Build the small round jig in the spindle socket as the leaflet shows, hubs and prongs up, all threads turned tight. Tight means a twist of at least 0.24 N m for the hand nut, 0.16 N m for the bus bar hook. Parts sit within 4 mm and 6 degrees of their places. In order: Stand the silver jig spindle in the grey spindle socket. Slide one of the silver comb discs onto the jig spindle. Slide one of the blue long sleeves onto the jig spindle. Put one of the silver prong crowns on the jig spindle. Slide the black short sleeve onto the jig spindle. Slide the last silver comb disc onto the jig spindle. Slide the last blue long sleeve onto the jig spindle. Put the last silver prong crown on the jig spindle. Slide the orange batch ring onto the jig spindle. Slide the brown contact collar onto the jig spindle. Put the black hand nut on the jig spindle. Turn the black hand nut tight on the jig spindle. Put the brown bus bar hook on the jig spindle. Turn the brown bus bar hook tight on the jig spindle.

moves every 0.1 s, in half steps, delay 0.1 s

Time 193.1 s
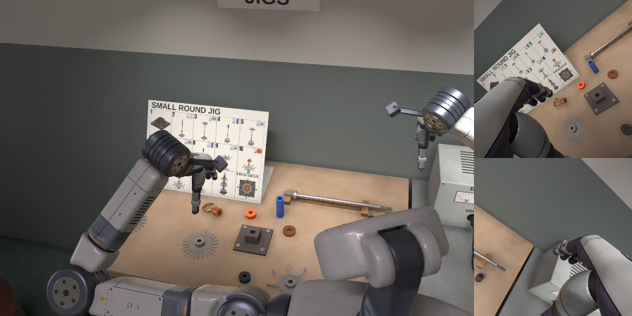C539 R599686478500600500528500596096t515488623i521606624m504606625r487607622l472604602e648669400 L465685449500600500472500404096t515512623i521394624m504394625r487393622l472396602e406689387

hold
B500503500
B500511500
B500522500
B500532499
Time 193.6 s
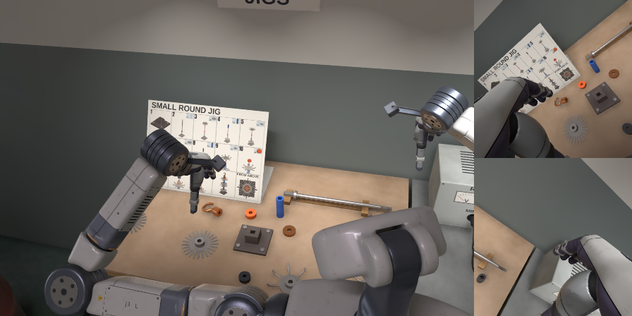C539 R596686479499600500528500596096t515488623i521606624m504606625r487607622l472604602e644669402 L461685450499600500472500404096t515512623i521394624m504394625r487393622l472396602e402689389

B500542499
B500550499
B500557499
B500562499
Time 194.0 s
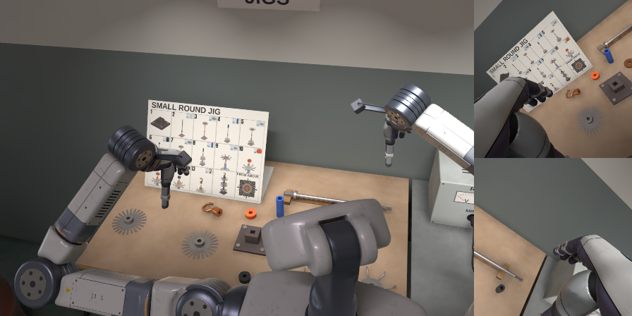C539 R575686484500600500528500596096t515488623i521606624m504606625r487607622l472604602e624669407 L441685457500600500472500404096t515512623i521394624m504394625r487393622l472396602e382689395

B500564499
B499566499
B499566499
B500563499
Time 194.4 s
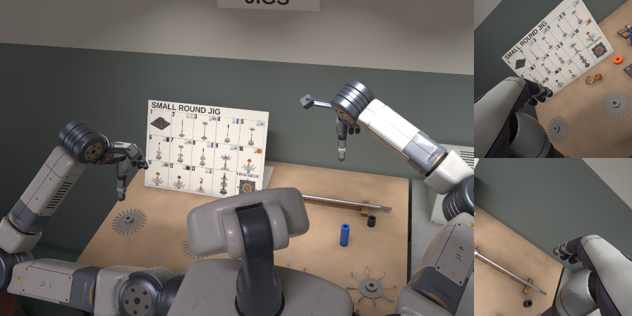C539 R547686492500600500528500596096t515488623i521606624m504606625r487607622l472604602e596669415 L412685465500600500472500404096t515512623i521394624m504394625r487393622l472396602e354689403

B500559499
B500554500
B500546500
B499538499
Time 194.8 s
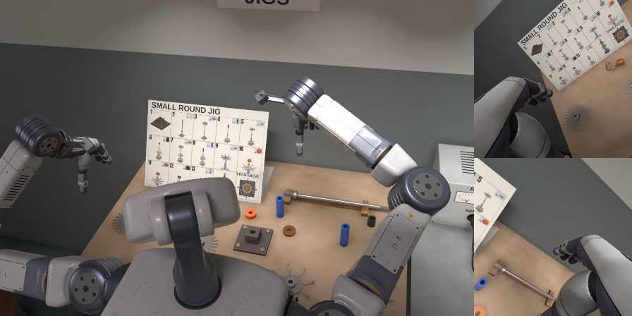C539 R524686499500600500529500596096t515488623i521606624m504606625r487607622l472604602e573669422 L389685472500600500471500404096t515512623i521394624m504394625r487393622l472396602e331689410

B499529499
B500518500
B500508500
hold
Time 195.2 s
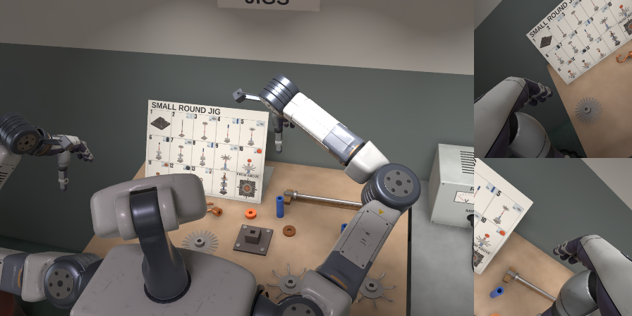C539 R515686502500600500529500596096t515488623i521606624m504606625r487607622l472604602e564669424 L381685474500600500471500404096t515512623i521394624m504394625r487393622l472396602e322689413

hold
hold
hold
hold
